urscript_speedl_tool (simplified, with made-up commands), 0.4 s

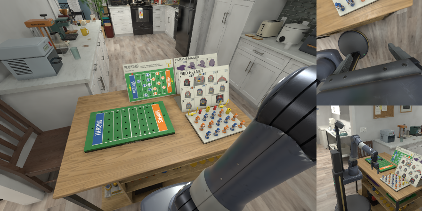R 475 451 287, -5 100 7, 95 3 30, 110. Base. Head -14 44. Camera 726, 0 69 72, 100 0 0

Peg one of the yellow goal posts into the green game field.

speedl(in_tool([0.213, 0.006, 0.147, 0.12, 0.46, -0.29]), a=5)
rq_move(0)
set_base([0.000, 0.000, 0.000])
set_head([0.00, 0.00])
